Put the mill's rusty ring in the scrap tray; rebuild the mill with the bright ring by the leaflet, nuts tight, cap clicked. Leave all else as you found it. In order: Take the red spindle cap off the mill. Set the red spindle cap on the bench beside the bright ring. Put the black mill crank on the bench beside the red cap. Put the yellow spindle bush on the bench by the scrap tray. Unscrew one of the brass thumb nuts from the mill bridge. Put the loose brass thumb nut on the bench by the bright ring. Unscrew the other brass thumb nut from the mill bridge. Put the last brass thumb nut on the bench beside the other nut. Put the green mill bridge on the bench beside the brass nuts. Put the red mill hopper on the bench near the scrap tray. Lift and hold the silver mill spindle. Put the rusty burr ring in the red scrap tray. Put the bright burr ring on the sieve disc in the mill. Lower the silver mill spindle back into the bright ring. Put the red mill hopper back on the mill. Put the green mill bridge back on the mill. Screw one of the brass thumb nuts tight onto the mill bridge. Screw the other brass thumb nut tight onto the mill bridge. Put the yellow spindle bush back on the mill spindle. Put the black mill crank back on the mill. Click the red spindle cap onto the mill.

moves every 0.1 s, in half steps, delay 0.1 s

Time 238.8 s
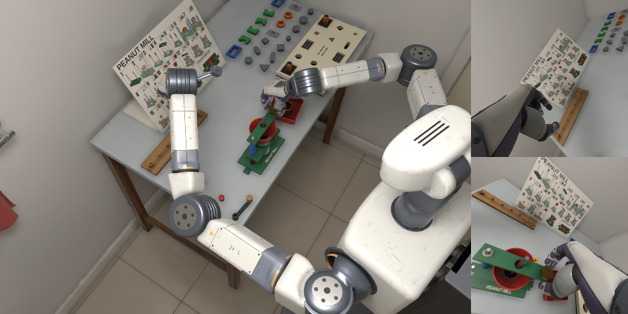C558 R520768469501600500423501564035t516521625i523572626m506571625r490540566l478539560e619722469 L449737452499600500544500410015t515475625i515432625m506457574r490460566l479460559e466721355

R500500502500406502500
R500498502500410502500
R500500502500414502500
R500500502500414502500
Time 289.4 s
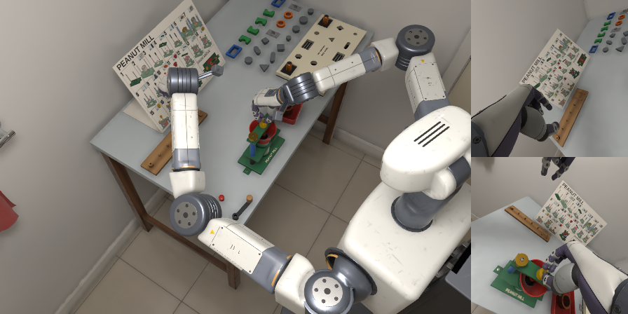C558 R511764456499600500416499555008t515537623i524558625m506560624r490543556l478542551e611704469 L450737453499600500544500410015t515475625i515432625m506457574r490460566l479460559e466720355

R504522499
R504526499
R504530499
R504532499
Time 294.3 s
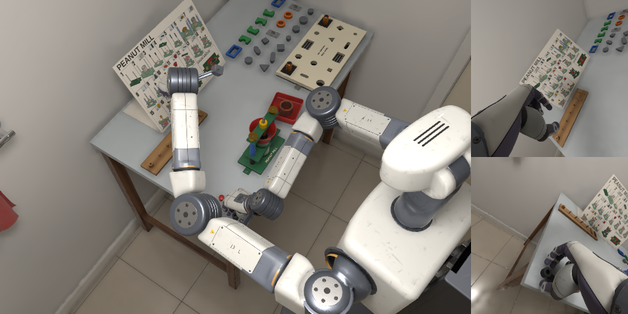C558 R488809393500600500422500563033t515523624i524571625m506570625r490540566l478539559e553733442 L450737454499600500544500410015t515475625i515432625m506457574r490460566l479460559e466721355

Rt500511500i500488500m500488500
Rt500509500i500495500m500495500
Rt501501499m500500499
Rt501506497i499497498m500498498r500500499l501500499
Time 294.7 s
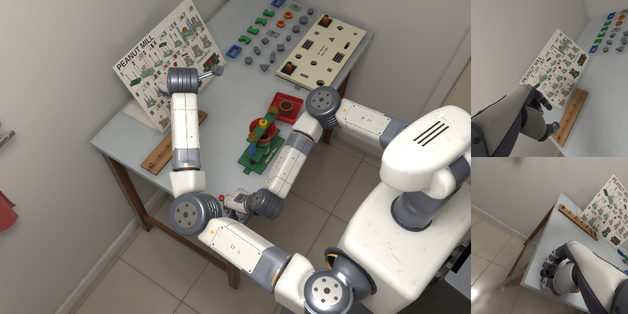C558 R488808393500600500422500563015t515531625i524561626m506560626r490540566l478539559e553733442 L450737454499600500544500410015t515475625i515432625m506457574r490460566l479460559e466721355

Rt501510496i499494497m500494497r500500497l501500497
Rt501512497i499494498
Ri499494498r500500497l501500497
Rr500500497
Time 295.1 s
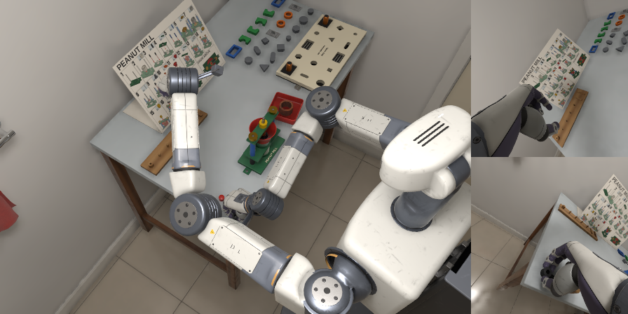C558 R488809393500600500422500563014t515532624i524561625m506560625r490540563l479539557e553733442 L450738454499600500544500410015t515475625i515432625m506457574r490460566l479460559e466721355

Ri498493498r500500497l500500498
Rr500500497l500500498
hold
Rr500501497l500501498
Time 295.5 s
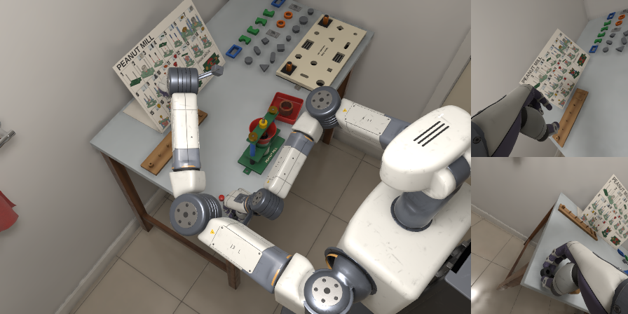C558 R488809393500600500422500563014t515532624i524561625m506560625r490540560l479539554e553733442 L450737454499600500544500410015t515475625i515432625m506457574r490460566l479460559e466721355

R500488502
R500468502
R503440507e503460515
R507414516500498500500r500501499l500501499e509440524
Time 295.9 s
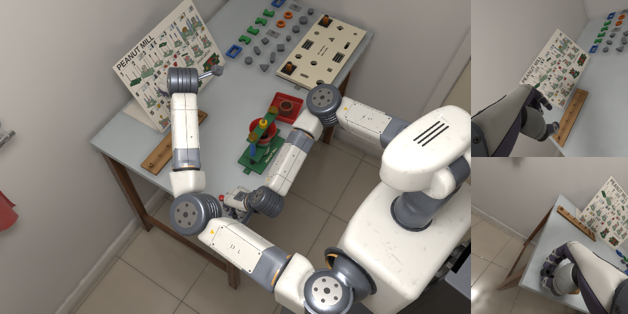C558 R488804393500600500422500563014t515532624i523561625m506560625r490540557l479540552e554731442 L450737454499600500544500410015t515475625i515432625m506457574r490460566l479460559e466721355

R510400529500496500500e523434536
R514398540e536434542
R520402553500498498500r499502499l500501500e546438544
R524408562500496498500e558438547 Le500502500
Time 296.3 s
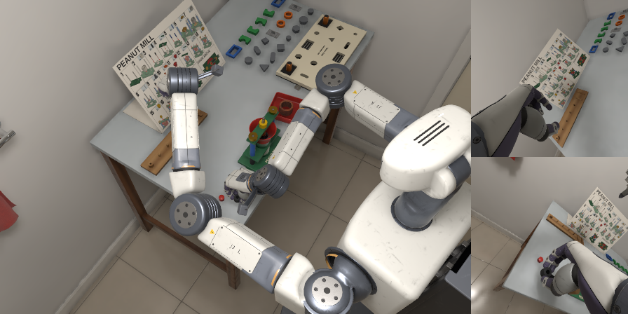C558 R490784400500600500421500562014t515532624i523561625m506560625r490541556l478541551e558719449 L450737454499600500544500410015t515475625i515432625m506457574r490460566l479460559e466720355

R526416569e569444549
R527422575500496500500e575452544
R530428580e581456542
R533434585500498500500e588464539
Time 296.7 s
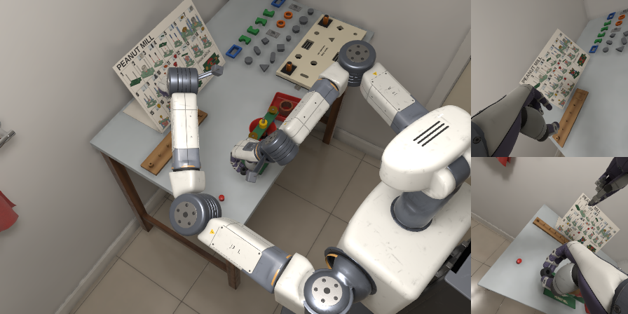C558 R496767415500600500420500560014t515532624i523561625m506560625r490543556l478542551e571707458 L450737454499600500544500410015t515475625i515432625m506457574r490460566l479460559e466720355

R535440589498498500500e593468534
R534446593500496500500
R535454595
R538462600500498498500
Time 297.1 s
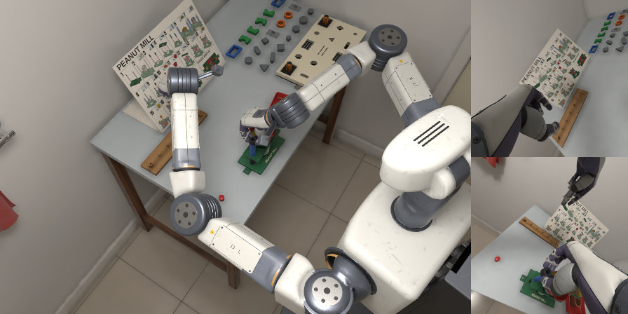C558 R503755433500600500418500558014t515532624i523561625m506560625r490543556l478542551e590700466 L450738454499600500544500410015t515475625i515432625m506457574r490460566l479460559e466721355

R537478598500498500500
R534498591500498500500e574508509
R526518569500498500500e552510505
R514532540
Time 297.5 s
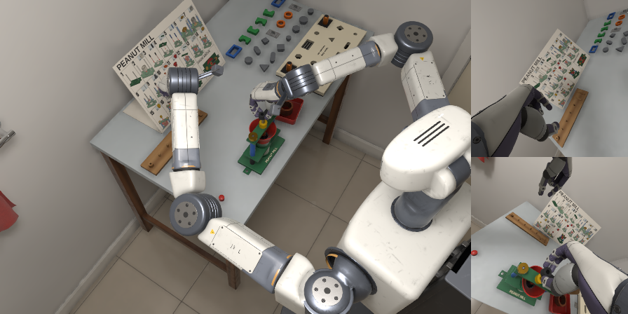C558 R510751453500600500418500557014t515532624i523561625m506560625r490543556l478542551e607701469 L450737454499600500544500410015t515475625i515432625m506457574r490460566l479460559e466721355

R503532513
R500516502
hold
hold
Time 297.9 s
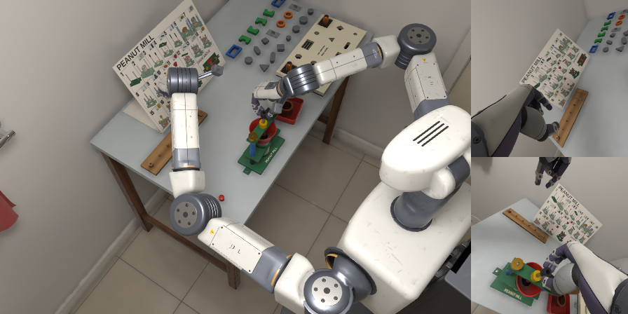C558 R511756456500600500417500556014t515532624i523561625m506560625r490543556l478542551e611703469 L450738454499600500544500410015t515475625i515432625m506457574r490460566l479460559e466721355

hold
R500502498
R498506498
R498510498500500498500
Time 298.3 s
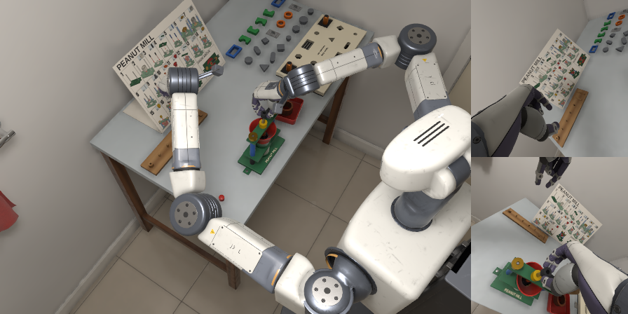C558 R512756456500600500417500556014t515532624i523561625m506560625r490543556l478542551e611703469 L450737454499600500544500410015t515475625i515432625m506457574r490460566l479460559e466721355

R498510500
R500510500
R500512500t500511496i499494498
R500512500
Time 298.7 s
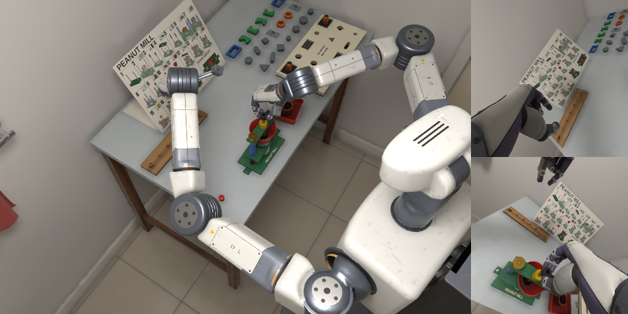C558 R511758456501600500417501556014t515532624i523561625m506560625r490543556l478542551e610704469 L450737454499600500544500410015t515475625i515432625m506457574r490460566l479460559e466721355

R500512500
R500510500
R500512500
R500512500
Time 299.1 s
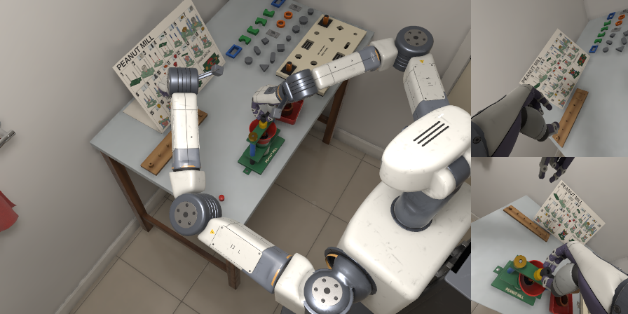C558 R511761456501600500417501556013t514532623i524561625m506560625r490543556l478542551e610705469 L450737454499600500544500410015t515475625i515432625m506457574r490460566l479460559e466721355

R500512500
R500510500
R500510500
R500512500
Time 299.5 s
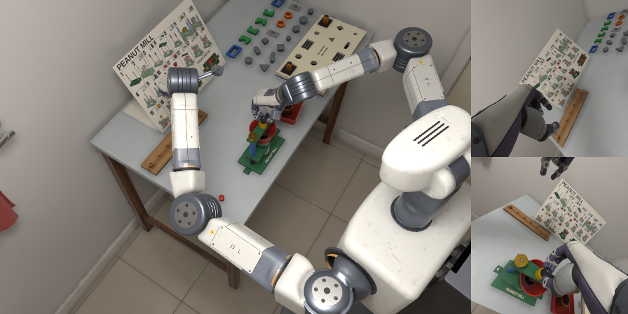C558 R511763456501600500417501557013t514532623i524561625m506560625r490543556l478542551e610707469 L450737454499600500544500410015t515475625i515432625m506457574r490460566l479460559e466721355

R500512500
R500510500
R500500500t501511497m500497499
hold
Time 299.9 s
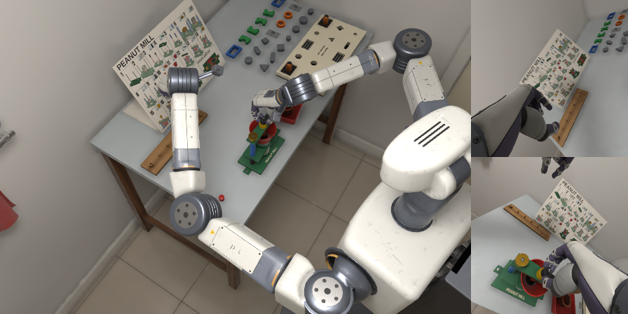C558 R511764456501600500418500557013t514532623i523561625m506559624r490543556l478542551e610708469 L450737453499600500544500410015t515475625i515432625m506457574r490460566l479460559e466721355

hold
hold
hold
hold
R502500500500484500500
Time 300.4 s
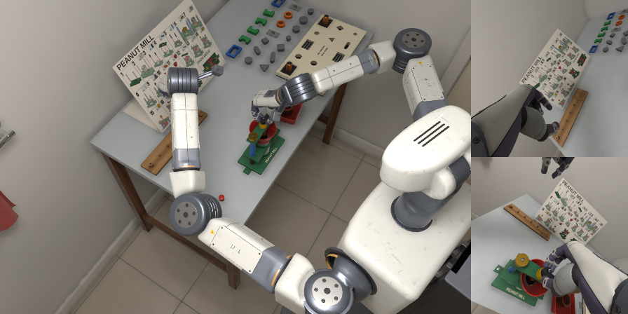C558 R511764456501600500417501557013t514532623i524561625m506560625r490543556l478542551e610707469 L450737454499600500544500410015t515475625i515432625m506457574r490460566l479460559e466721355

R502500500500472500500
R502500500500478500500
hold
R500500500500498500500
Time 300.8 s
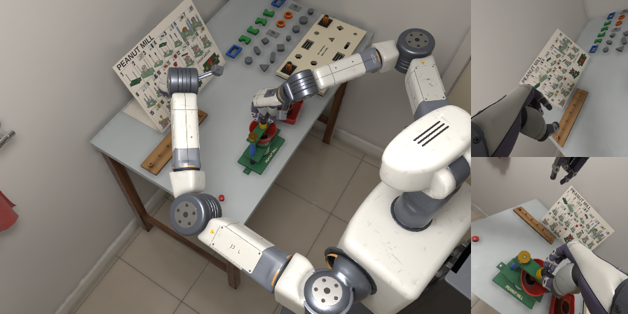C558 R511764456501600500411501545013t515533623i524562625m506560625r490543556l478542551e612708469 L450737454499600500544500410015t515475625i515432625m506457574r490460566l479460559e466721355

L500500500
hold
Rt500505499i500496499m500498499
Rt500500499i500499500m500499500
Rt500498500i500502500m500502500
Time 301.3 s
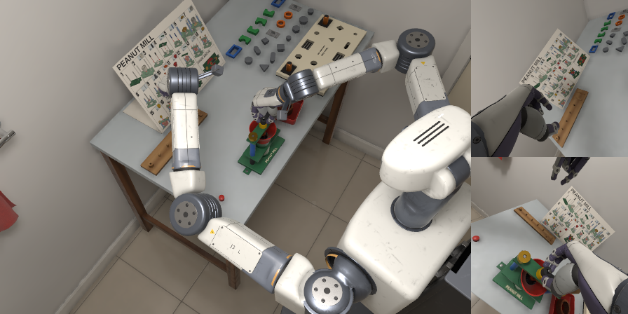C558 R511764456501600500410501544014t515532624i524562625m506560625r490543556l478542551e613708469 L450737454499600500544500410015t515475625i515432625m506457574r490460566l479460559e466721355

Rt500496500i499504500m500504500
Rt500492501i500508500m500510500r500499502l500499501
Ri500507500m500510500r501497503l501498505
Rm500506500r500498506l500499503
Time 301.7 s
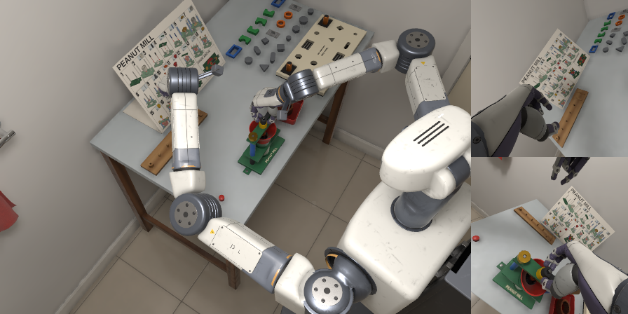C558 R511764456501600500410501544024t515527624i524566625m506565625r490543556l478542551e613708469 L450737454499600500544500410015t515475625i515432625m506457574r490460566l479460559e466721355

Rr500499504l501498503
Rl501498503
R500498500r500500502
R500486500r500500502
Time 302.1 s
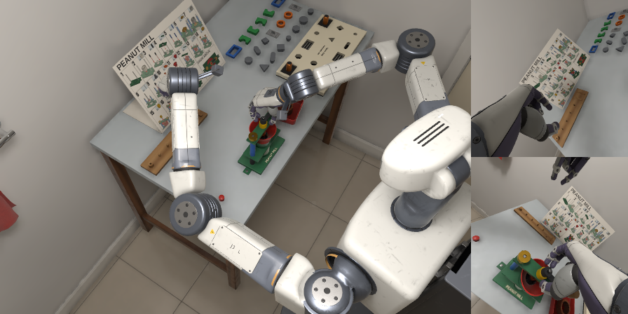C558 R511764456501600500410501544033t514523624i524571625m506571625r490540562l479539556e613708469 L450737454499600500544500410015t515475625i515432625m506457574r490460566l479460559e466721355

R498468498r500500502l500500502
R490460488t501503500i500499500m500499500r500500503l500501502
R474470466500502500500t501508499i500497500m500497500r500501500l500501500
R457488444500504500500t501503500i500499500m500499500r500500501l500500501e438484495
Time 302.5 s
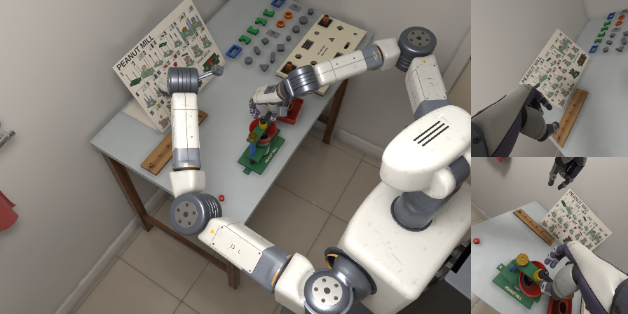C558 R511759455501600500410501545033t515523624i524571625m506571625r490540565l479539559e612706469 L450737454499600500544500410015t515475625i515432625m506457574r490460566l479460559e466721355

R440508424500504500500t500498500r500500501e412490490
R432526414500504500500e397500483
R433540412500504500500
R438550416500506500500
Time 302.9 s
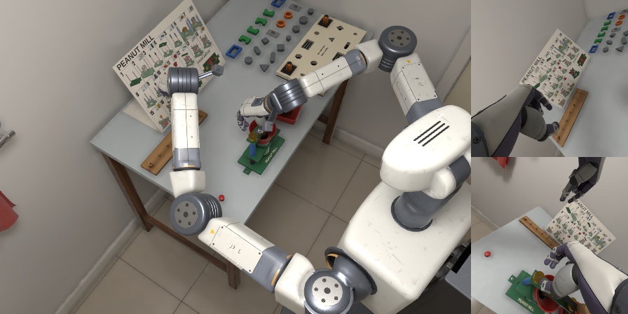C558 R500759441501600500412501547030t515525624i524570625m506570625r490540566l478539560e595704467 L450738454499600500544500410015t515475625i515432625m506457574r490460566l479460559e466721356

R439558420500506500500
R442568425500504500500
R445576429500504502500e417542458 Le500500500
R453584439500506502500
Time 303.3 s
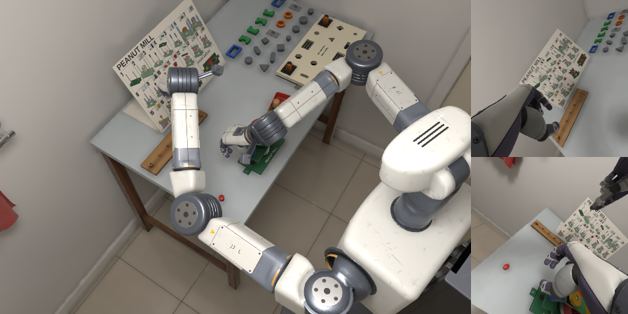C558 R487771424501600500414501550031t515524624i524570625m506570625r490540566l478539560e575711460 L450737454499600500544500410015t515475625i515432625m506457574r490460566l479460559e466721356

R460592447
R468596459500504500500
R478594471500504502500e468558467
R489578483500504502500e479540475
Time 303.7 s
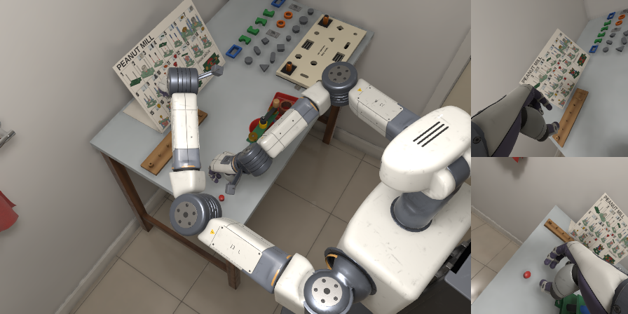C558 R478790412501600500415501553031t515524624i524570625m506570625r490540566l478539560e562722452 L450738454499600500544500410015t515475625i515432625m506457574r490460566l479460559e466721356

R495548493e491526486
R498524498500502500500
R500516500
R500512500
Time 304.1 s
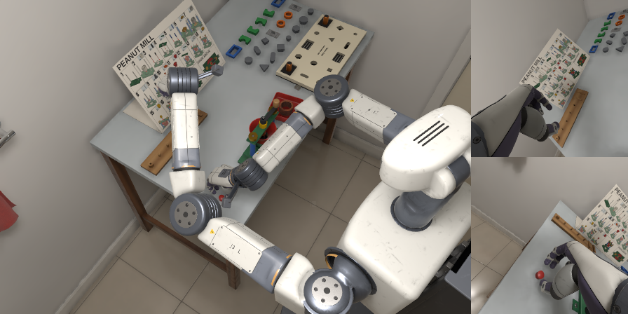C558 R476802410501600500416501555031t515524624i524570625m506570625r490540566l478539560e559729448 L450737454499600500544500410015t515475625i515432625m506457574r490460566l479460559e466720355

R500506500
hold
hold
R500512500
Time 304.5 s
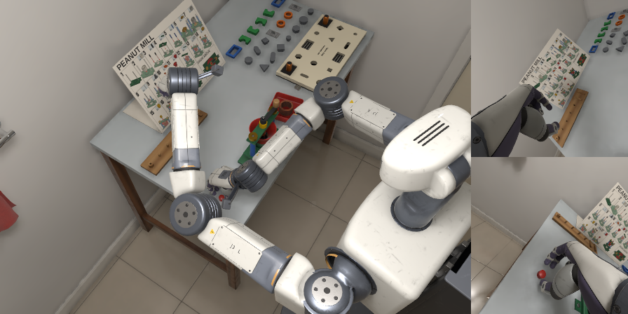C558 R476803410501600500417501555031t515524624i524570625m506570625r490540566l478539560e559730447 L450738454499600500544500410015t515475625i515432625m506457574r490460566l479460559e466721355

R500524500
R500530500
R500526502
hold
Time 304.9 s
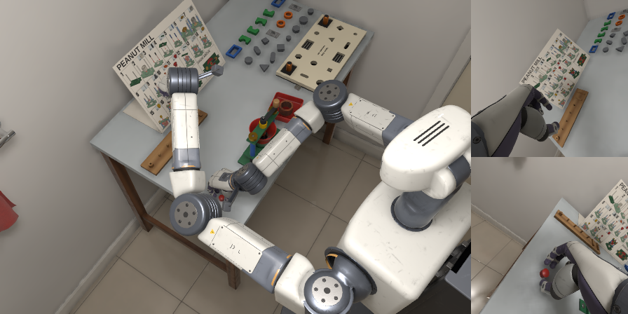C558 R476808410501600500417501555031t515524624i524570625m506570625r490540566l478539560e559733447 L450738454499600500544500410015t515475625i515432625m506457574r490460566l479460559e466721355

R500504500
hold
Rt500504500i500495500m500496500
hold
Rt500504500i500495500m500496500
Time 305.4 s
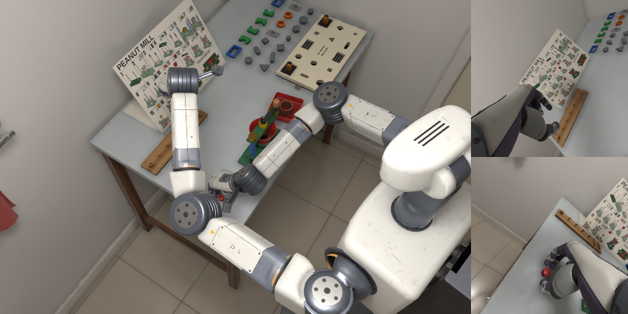C558 R476809410501600500417501555027t515526624i524567625m506568625r490540566l478539560e559734446 L450737454499600500544500410015t515475625i515432625m506457574r490460566l479460559e466721355

Rt500504500i500495500m500496500
Ri500495500m500496500
Rt500504500i500495500m500496500
Rt500504500i500495500m500496500
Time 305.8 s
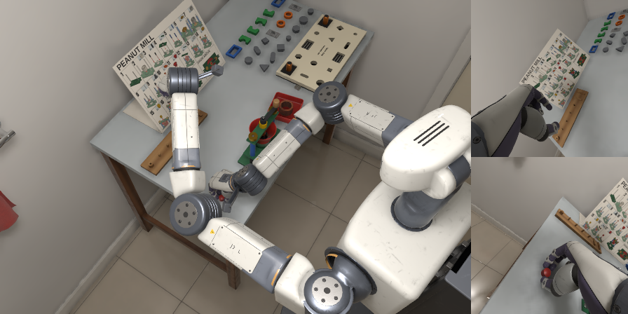C558 R476809410501600500417501555017t515530624i524561626m506563625r490540566l478539560e559734446 L450737454499600500544500410015t515475625i515432625m506457574r490460566l479460559e466721355

Rt500499500i500499500m500496500
Rm500496500
Rm500495500
Rt500502500i500498500m501500500
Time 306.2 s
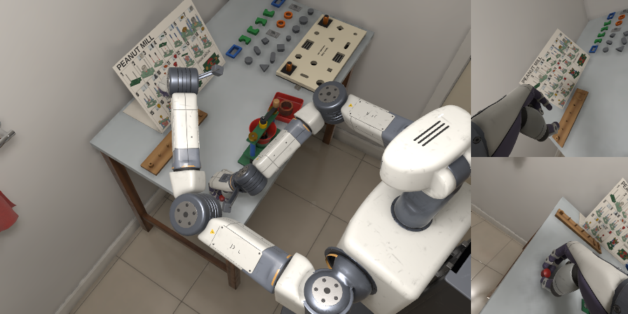C558 R476809410501600500417501555015t515529625i524560626m506558625r490540566l478539560e559734446 L450737454499600500544500410015t515475625i515432625m506457574r490460566l479460559e466721355

Rt501509498i499496499m500499499r500500499l501501499
Rt501512497i499494498m500497498r500500497l501500497
Rt501510497i499495498l501500497
Rt501510497i499494498m500496498r500500497l501500497
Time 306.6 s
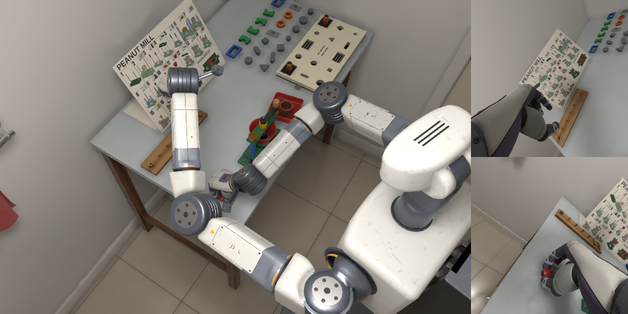C558 R476809410501600500417501555012t515531624i524559626m506558625r490540564l479539558e559734446 L450737454499600500544500410015t515475625i515432625m506457574r490460566l479460559e466721355

Rt501511497i498493498m500495498r500500497l501501497
Rr500500497
Rt501512497r500500497l500500498
Ri499493497r500501497l500500498
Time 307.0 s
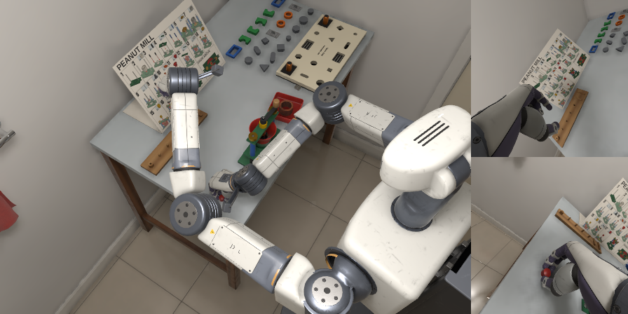C558 R476809410501600500417501555012t515532624i524559626m507558625r490540560l479540554e559734446 L450737454499600500544500410015t515475625i515432625m506457574r490460566l479460559e466721355

R500496500m499494497l500500498
R500478500t501513496r500501498l500501498
R502452502e503468513
R508424510t501514496i498493498r499501498l500501499e510450522
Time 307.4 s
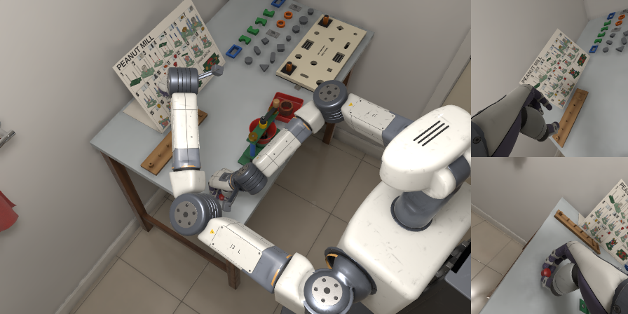C558 R476806410501600500416501555011t515532624i524558625m506557625r490541557l479540552e559733447 L450738454499600500544500410015t515475625i515432625m506457574r490460566l479460559e466721355

R514404519i498492498l500501499e517438528
R521396529t501515495i498491497r499501499e531438535
R529396539t501516495m500493497r500501499e539434537
R537404549
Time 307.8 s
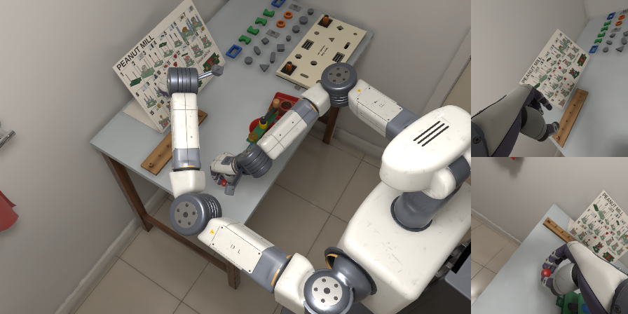C558 R480786415500600500417500555011t515532624i524558626m506558625r490542556l478541551e563721452 L450737454499600500544500410015t515475625i515432625m506457574r490460566l479460559e466721356

R543410556r500501500
R548418563
R551426568e580454537
R554434573e583456532
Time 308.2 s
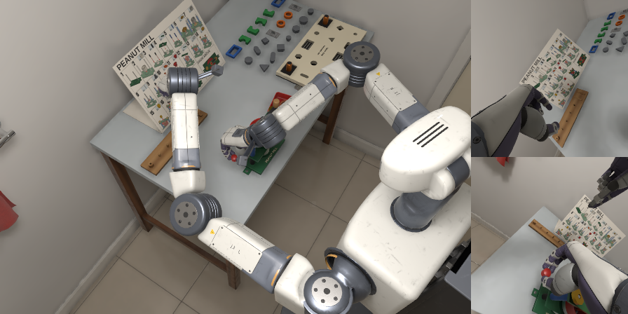C558 R489768427500600500417500555011t515532624i524558626m506558625r490543556l478541551e575710461 L450737454499600500544500410015t515475625i515432625m506457574r490460566l479460559e466721356

R558438575
R561448580
R562456583
R563472581
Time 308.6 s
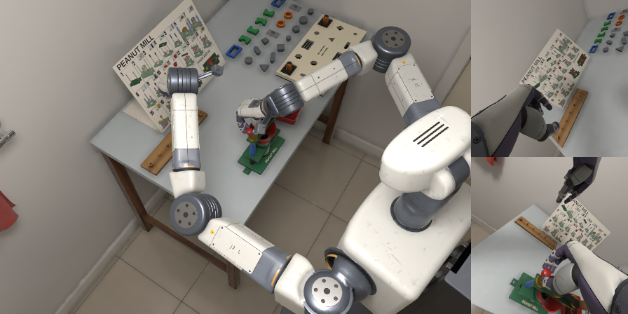C558 R501756443500600500417500555011t515532624i524558626m506558625r490543556l478541551e594703467 L450738454499600500544500410015t515475625i515432625m506457574r490460566l479460559e466721356

R556488573e582498509
R537508549
R517522524
R505522507
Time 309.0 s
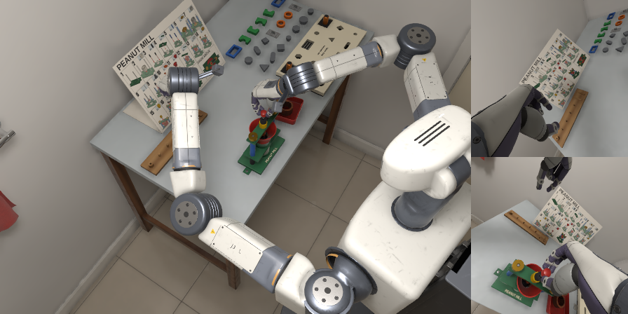C558 R511755456500600499417501555011t515532624i524558626m506558625r490543556l478541551e610703469 L450737454499600500544500410015t515475625i515432625m506457574r490460566l479460559e466721356

hold
hold
hold
hold
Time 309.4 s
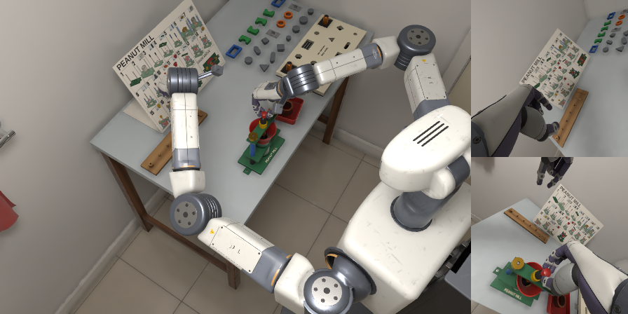C558 R511757456501600500416501555011t515532624i524558626m506558625r490543556l478541551e611705469 L450738454499600500544500410015t515475625i515432625m506457574r490460566l479460559e466721356

R498504500
R498508500
R498510500
R500510500
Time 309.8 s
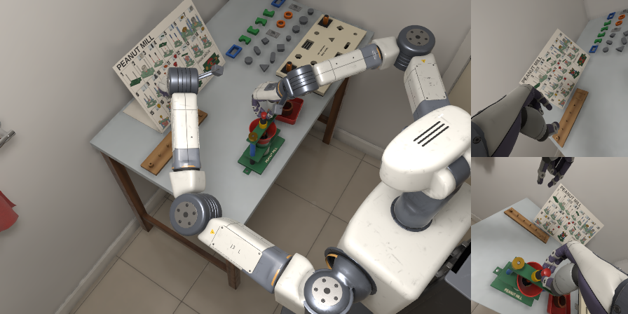C558 R511758456501600500417501555011t515532624i524558626m506558625r490543556l478541551e611705469 L450738454499600500544500410015t515475625i515432625m506457574r490460566l479460559e466721356

R500510500
R500510500
R500510500
R500510500
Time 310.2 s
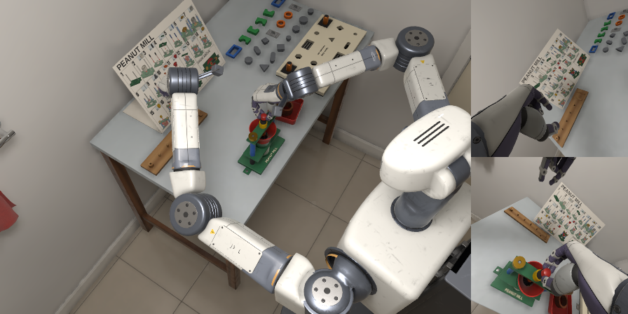C558 R511760456501600500417501555011t515532624i524558626m506558625r490543556l478541551e611706469 L450737454499600500544500410015t515475625i515432625m506457574r490460566l479460559e466721356

hold
hold
Rt501512497i499493498m500495498
Rt500504499i500498499m500498499
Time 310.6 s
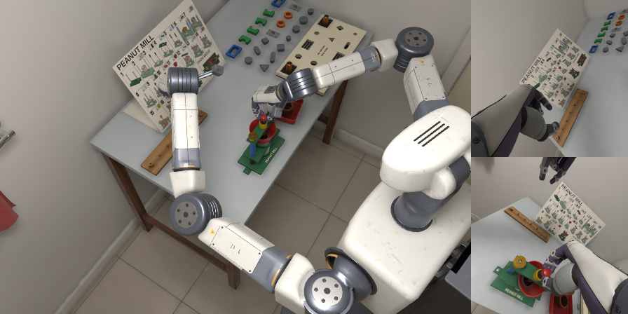C558 R511760456500600500417501555011t515532624i524558625m506558625r490543556l478541551e611706469 L450737454499600500544500410015t515475625i515432625m506457574r490460566l479460559e466721356

R500500500t500499500i500501500m500501500
Rt500497500i500503500m500503500
Rt500495500i500505500m500505500
Rt500495500i499508500m500508500r500498504l500500503
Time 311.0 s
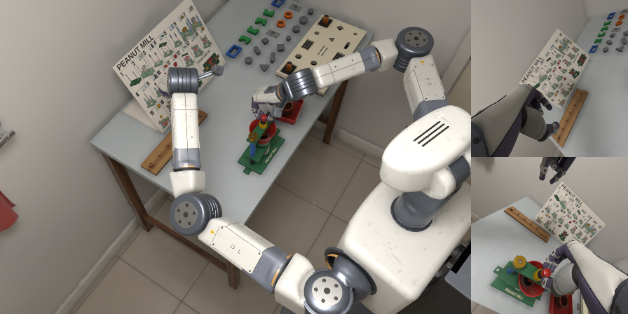C558 R511760456501600500417501555016t514529624i524561626m506560625r490543556l478541551e611706469 L450738454499600500544500410015t515475625i515432625m506457574r490460566l479460559e466721356

Rt500499500i500505500r500499503l500499503
Ri500502500m500503501r500498506l501498505
Rr500500504l500499503
Rr500500504
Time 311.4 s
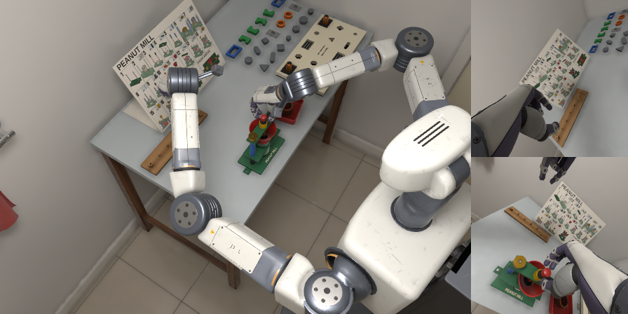C558 R511760456501600500417501555025t515527624i524567626m506567625r490541561l478540555e611706469 L450737454499600500544500410015t515475625i515432625m506457574r490460566l479460559e466721356

R500496500r500500502l500500502
R500486500r500500502
R500476500r500500502
R500476500l501500502
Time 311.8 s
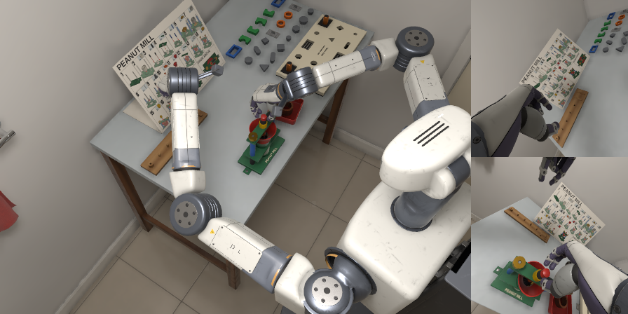C558 R511759456501600500417501555024t515527624i524566626m506567626r490541564l478540558e611706469 L450738454499600500544500410015t515475625i515432625m506457574r490460566l479460559e466721356

R500482500t500505500i500494500m500494500r500499501l501499502
R502490500r500499501
Rt500505500i500494500m500494500
R500498502t500505500i500494500m500494500
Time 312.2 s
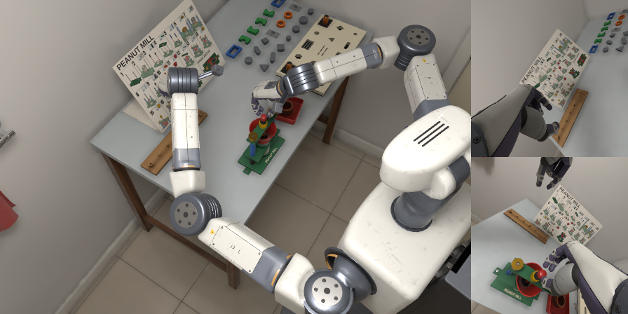C558 R511755456501600500417501555015t515531624i524561626m506561626r490540566l479539560e611704469 L450737454499600500544500410015t515475625i515432625m506457574r490460566l479460559e466721356

Rt500504500i500494500m500494500
Rt500505500i500494500m500494500
Rt500505500i500494500m500494500
Rt500505500
